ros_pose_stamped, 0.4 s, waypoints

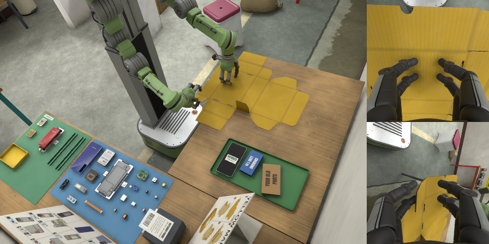R 428 -155 49, -12 73 -67, -12 66 74, 40, tips 18 -28 146, 18 28 146, -18 28 146, -18 -30 147. L 518 38 18, 1 0 -100, 0 100 0, 40, tips 19 28 147, 18 -28 147, -18 -28 146, -18 28 147. Base. Camera 1039 -877 1128, -43 41 -80, 83 53 -17
right_pose: {position: {x: 0.4285, y: -0.1551, z: 0.0487}, orientation: {x: 0.079, y: -0.911, z: -0.403, w: 0.032}}
right_gripper: {position: 0.0401}
right_thumb: {thumb_x: 0.0184, thumb_y: -0.0282, thumb_z: 0.1463}
right_index: {index_x: 0.0184, index_y: 0.0279, index_z: 0.1464}
right_middle: {middle_x: -0.0184, middle_y: 0.0281, middle_z: 0.1464}
right_ring: {ring_x: -0.0184, ring_y: -0.0298, ring_z: 0.1467}
left_pose: {position: {x: 0.5183, y: 0.0382, z: 0.0182}, orientation: {x: 0.002, y: 1.000, z: -0.001, w: 0.006}}
left_gripper: {position: 0.0399}
left_thumb: {thumb_x: 0.0185, thumb_y: 0.0278, thumb_z: 0.1472}
left_index: {index_x: 0.0184, index_y: -0.0281, index_z: 0.1468}
left_middle: {middle_x: -0.0184, middle_y: -0.0280, middle_z: 0.1464}
left_ring: {ring_x: -0.0184, ring_y: 0.0276, ring_z: 0.1471}
base: {forward: 0.0000, left: 0.0000, turn_left: 0.000}

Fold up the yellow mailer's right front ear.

right_pose: {position: {x: 0.4295, y: -0.1158, z: 0.0771}, orientation: {x: 0.080, y: -0.910, z: -0.405, w: 0.033}}
right_gripper: {position: 0.0402}
right_thumb: {thumb_x: 0.0184, thumb_y: -0.0274, thumb_z: 0.1456}
right_index: {index_x: 0.0184, index_y: 0.0280, index_z: 0.1464}
right_middle: {middle_x: -0.0184, middle_y: 0.0283, middle_z: 0.1464}
right_ring: {ring_x: -0.0184, ring_y: -0.0273, ring_z: 0.1468}
left_pose: {position: {x: 0.5166, y: 0.0379, z: 0.0122}, orientation: {x: 0.001, y: 1.000, z: -0.001, w: 0.005}}
left_gripper: {position: 0.0469}
left_thumb: {thumb_x: 0.0185, thumb_y: 0.0279, thumb_z: 0.1462}
left_index: {index_x: 0.0184, index_y: -0.0346, index_z: 0.1484}
left_middle: {middle_x: -0.0184, middle_y: -0.0281, middle_z: 0.1458}
left_ring: {ring_x: -0.0184, ring_y: 0.0288, ring_z: 0.1473}
base: {forward: 0.0000, left: -0.0001, turn_left: 0.000}
